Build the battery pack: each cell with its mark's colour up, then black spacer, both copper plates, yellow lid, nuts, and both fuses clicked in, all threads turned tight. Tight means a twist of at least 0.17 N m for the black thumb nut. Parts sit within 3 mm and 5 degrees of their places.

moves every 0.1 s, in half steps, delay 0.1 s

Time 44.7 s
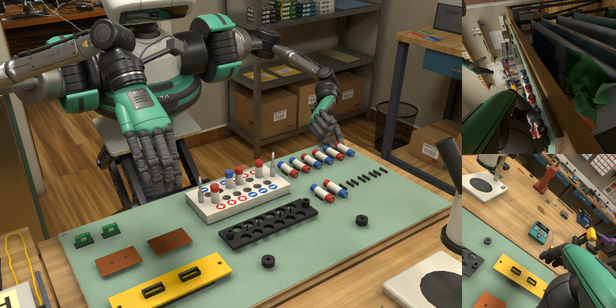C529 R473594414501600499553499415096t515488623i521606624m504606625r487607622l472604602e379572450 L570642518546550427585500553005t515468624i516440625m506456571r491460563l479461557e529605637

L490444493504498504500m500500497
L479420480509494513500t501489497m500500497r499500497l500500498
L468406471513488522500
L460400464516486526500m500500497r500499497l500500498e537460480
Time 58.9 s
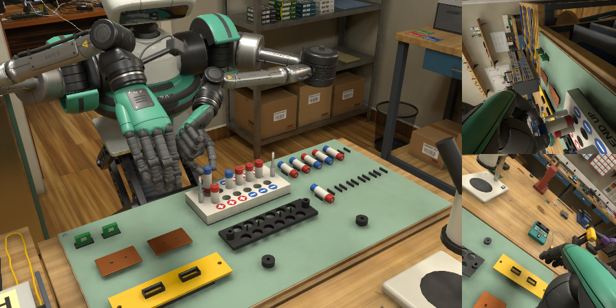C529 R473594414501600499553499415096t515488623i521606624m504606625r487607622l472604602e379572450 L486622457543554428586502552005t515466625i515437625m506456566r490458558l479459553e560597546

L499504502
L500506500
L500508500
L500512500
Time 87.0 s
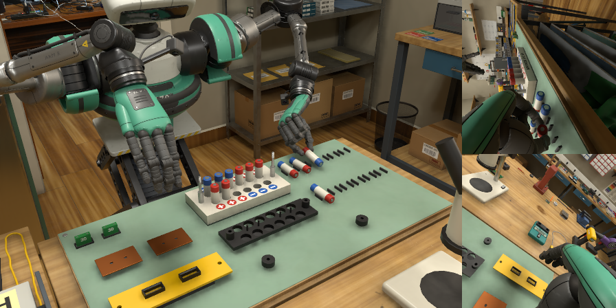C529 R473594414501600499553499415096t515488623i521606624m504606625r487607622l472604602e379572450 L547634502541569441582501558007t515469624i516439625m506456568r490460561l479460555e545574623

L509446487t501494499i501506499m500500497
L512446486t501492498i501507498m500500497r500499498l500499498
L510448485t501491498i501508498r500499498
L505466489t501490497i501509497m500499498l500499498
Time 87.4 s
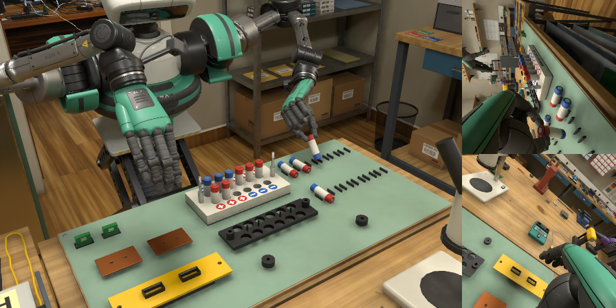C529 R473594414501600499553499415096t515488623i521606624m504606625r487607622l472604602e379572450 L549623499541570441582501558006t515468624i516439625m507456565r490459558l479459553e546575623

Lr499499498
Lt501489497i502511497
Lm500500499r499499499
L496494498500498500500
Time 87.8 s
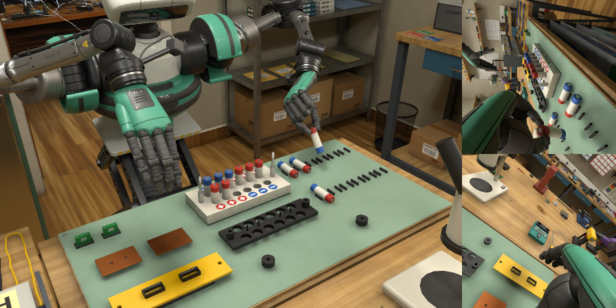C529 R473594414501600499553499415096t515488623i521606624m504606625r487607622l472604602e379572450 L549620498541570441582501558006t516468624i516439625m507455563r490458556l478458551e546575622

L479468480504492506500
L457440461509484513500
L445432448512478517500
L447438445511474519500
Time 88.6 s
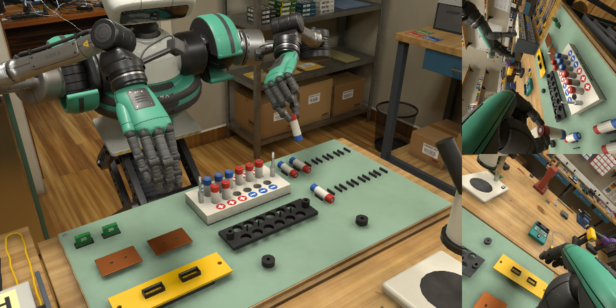C529 R473594415501600499553499415096t515488623i521606624m504606625r487607622l472604602e379572450 L531603481537585463561507579006t515468624i516440625m507455563r489457556l478458551e566600577

L419492426518464527500
L421496425518464527500t501491498i501509497
L426510429515466523500t501489497i501511496
L430526434511472519500
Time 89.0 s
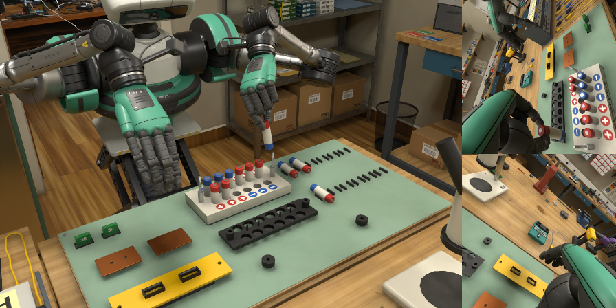C529 R473594414501600499553499415096t515488623i521606624m504606625r487607622l472604602e379572450 L514602466526595485536505593006t515468624i516440625m507455563r489457556l478458551e559600545

L444544447507482513500
L459560462504490509500e479518470
L477572479502496505500
L490574493
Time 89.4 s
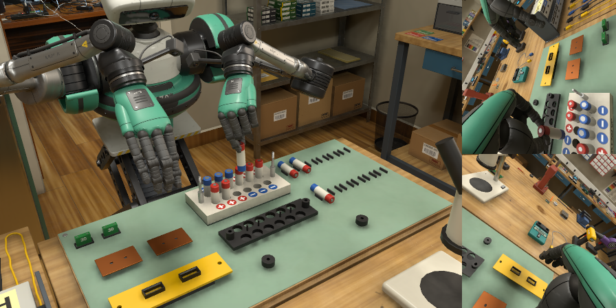C529 R473594414501600499553499415096t515488623i521606624m504606625r487607622l472604602e379572450 L503612456520598494524501597006t515468624i516440625m507455563r489457556l478458551e554604537

L497552501t501490497i502509497
L499522502t500493498i501506498
Lt500495499i500505499m500500501
Lt500496499i500504499m500501502r500500501l500501501
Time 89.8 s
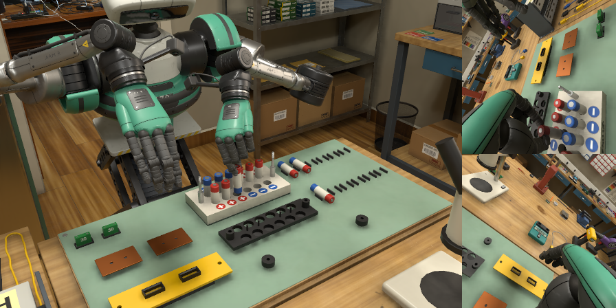C529 R473594414501600499553499415096t515488623i521606624m504606625r487607622l472604602e379572450 L502621456519598493524502597006t515468624i516439625m507455563r489457556l478458551e554607539

Lm500501503r500500502
L502500501r500501502l501501502
L502500501499500502500
L502500501500500504500
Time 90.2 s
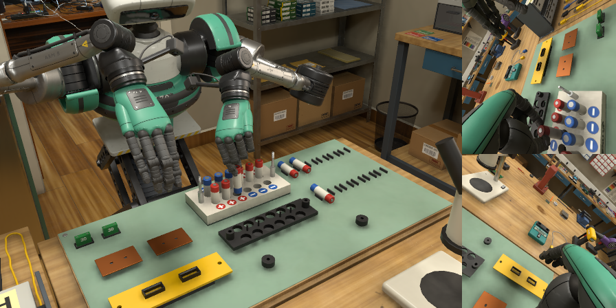C529 R473594414501600499553499415096t515488623i521606624m504606625r487607622l472604602e379572450 L502621456519598493524502597006t515468624i515439625m507456565r490458558l478459553e555607539

L502500501501500507500
L500504500
L500506500501500503500
L499508502
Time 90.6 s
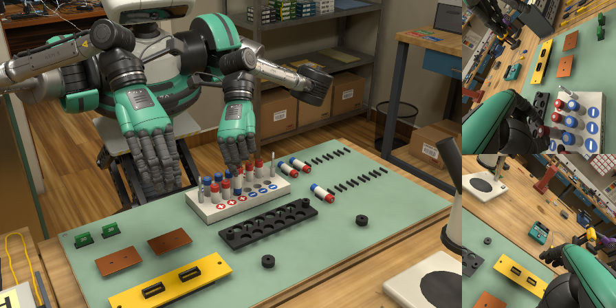C529 R473594414501600499553499415096t515488623i521606624m504606625r487607622l472604602e379572450 L502622456515599494524503597006t515468624i515439625m507456565r490458559l479459553e555608540

L500512500
L500518500
L499522502
L499522502
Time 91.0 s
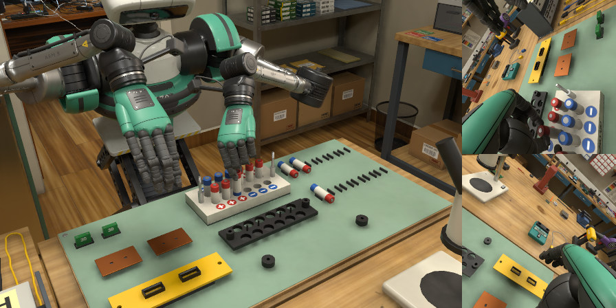C529 R473594414501600499553499415096t515488623i521606624m504606625r487607622l472604602e379572450 L502625456515599494524502597006t515468624i515439625m507456565r490458559l479459553e555610541

L500516500
L500506500
hold
hold
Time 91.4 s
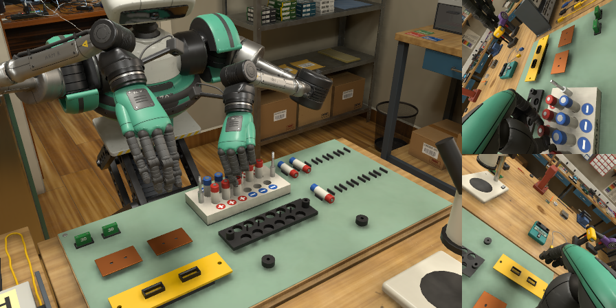C529 R473594414501600499553499415096t515488623i521606624m504606625r487607622l472604602e379572450 L502628456515599494524503597006t515468624i515439625m507456565r490458559l479459553e555611542

L500500500m500500501
Lt500498500i500502500
Lt500501500i500499500m500500499
Lt500501500i500499500m500500499
Lt500502500i500498500
Lt500502500i500498500
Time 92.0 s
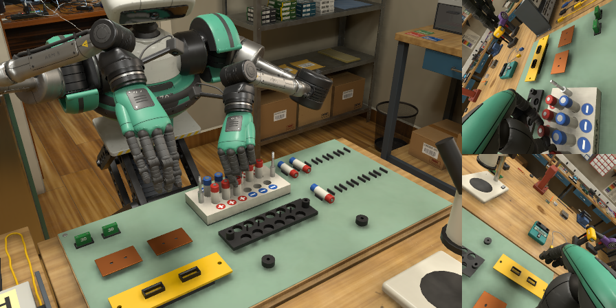C529 R473594414501600499553499415096t515488623i521606624m504606625r487607622l472604602e379572450 L502628456515599494524502597008t515470624i515438625m507456565r490458559l479459553e555611542

hold
Lm500500502r500500502l500500502
L499498502i499499500m500502504r500500503
L508474511497504496500m500502504r500500504
L521442526495512493500i500499500m500502504l500500502
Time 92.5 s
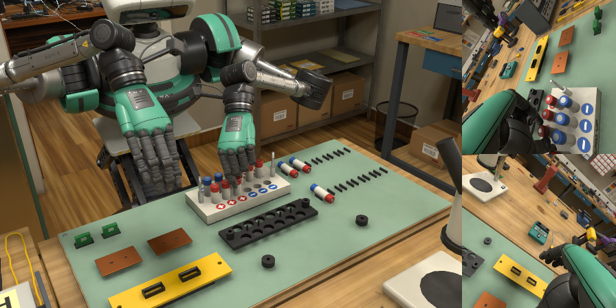C529 R473594414501600499553499415096t515488623i521606624m504606625r487607622l472604602e379572450 L502628456515599494525502597010t515471624i515435626m507457568r490458561l478460555e555610542

L537434547491524487500m500500502r500500502
L549448567487534480500m500500502r500500502l500500502
L559468579486540475500m499500502
L563486585484544474500m499500502l500500502
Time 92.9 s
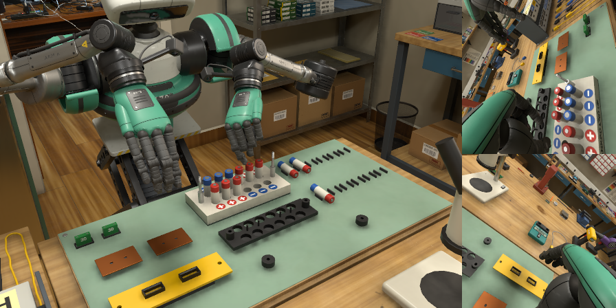C529 R473594414501600500553499415096t515488623i521606624m504606625r487607622l472604602e379572450 L511616466524595482543506590010t515472624i515434626m507458571r490458564l478460557e562606558

L563498585482546473500m500499502r500501501l501500501e521470665
L564506583482546473500m500499501
L562520582484544474500m500499501r500501501l501501501
L557536578487540478500m500499501r500501501
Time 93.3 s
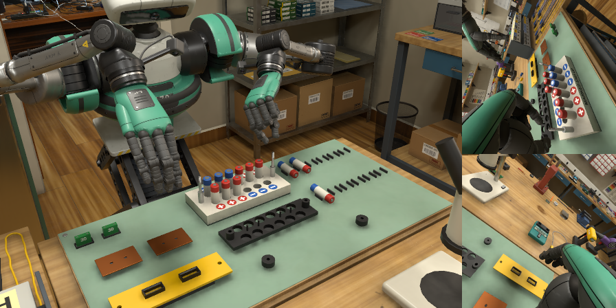C529 R473594414501600500553499415096t515488623i521606624m504606625r487607622l472604602e379572450 L525615483532586460570506571011t515472624i515434626m506458573r490459565l478460558e563596594

L550554565489532481500
L542570550491522487500m500499501
L535584538495514493500
L528588529497510496500
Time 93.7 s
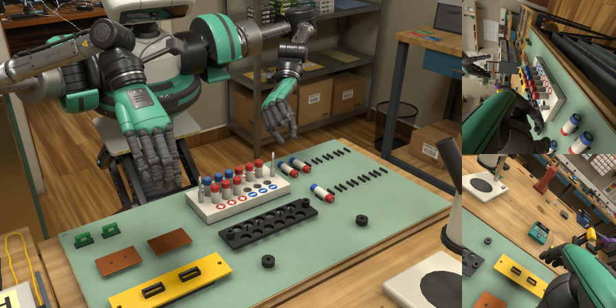C529 R472594415501600499553499415096t515488623i521606624m504606625r487607622l472604602e379572450 L535627495533578446584502555011t515472624i515434626m506457574r490460566l479461559e553579615

L517564520499506497500
L506528510
hold
hold
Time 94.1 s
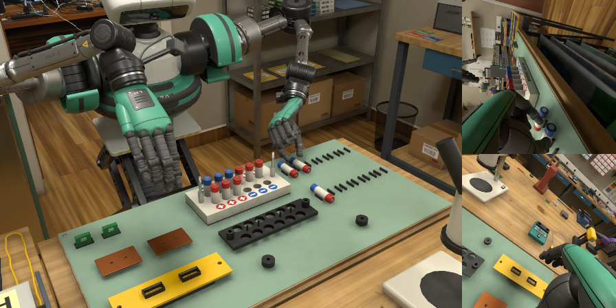C529 R473594414501600499553499415096t515488623i521606624m504606625r487607622l472604602e379572450 L538638498533576444585501552011t515472624i515434626m506457574r490460566l479461559e552578616

L499514502500494500500
L499526502500488500500
L499520502500490500500
hold
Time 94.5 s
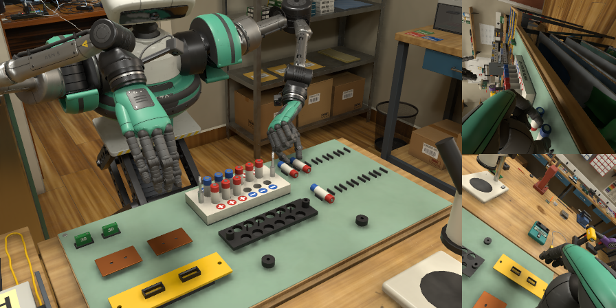C529 R473594414501600499553499415096t515488623i521606624m504606625r487607622l472604602e379572450 L538641499535577446583501556011t515472624i515436625m506457574r490460566l479461559e552577616

hold
hold
Lt500497500i500501500
Lt500495500i500504500
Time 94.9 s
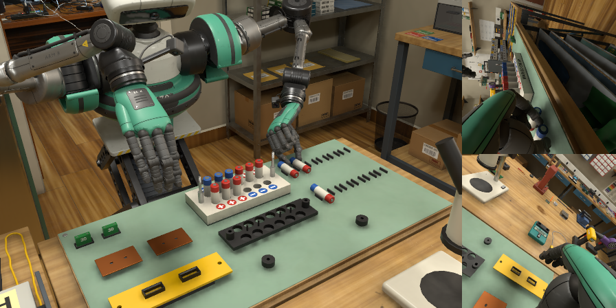C529 R473594415501600499553499415096t515488623i521606624m504606625r487607622l472604602e379572450 L538641499536577446582502557010t515472624i515436625m506457574r490460566l479461559e552577616

Lt500495500
Lt500495500i500505500
Lt500496499i500503499
Lt501492497i501507497m500500498r500499498l500500499
